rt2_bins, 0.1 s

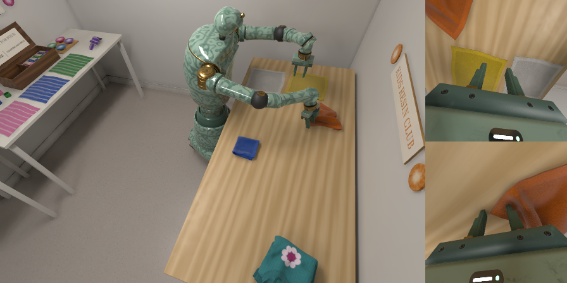R 702 -162 815, 25 -7 -97, 42 90 5, 43. L 575 47 992, 1 0 -100, -100 2 -1, 41. Base. Camera 546 -1183 1894, -27 54 -80, 94 34 -8

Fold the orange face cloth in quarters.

0 128 129 128 128 128 128 170 128 128 128 128 128 128 159 128 128 128
